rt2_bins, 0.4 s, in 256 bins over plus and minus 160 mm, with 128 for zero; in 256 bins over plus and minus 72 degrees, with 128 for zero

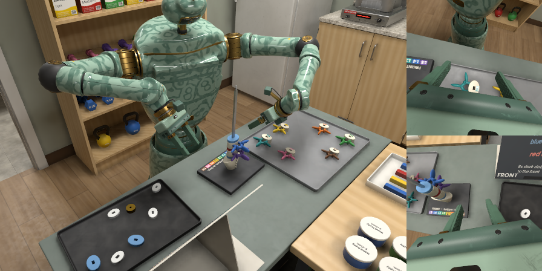R 557 -140 916, 51 38 -77, 60 -80 0, 51. L 431 211 847, -64 -22 -73, -32 95 0, 102. Base. Camera 1271 -403 1503, -75 32 -58, 40 92 -1

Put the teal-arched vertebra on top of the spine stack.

0 154 51 108 128 127 137 136 128 128 128 128 128 128 18 128 128 128
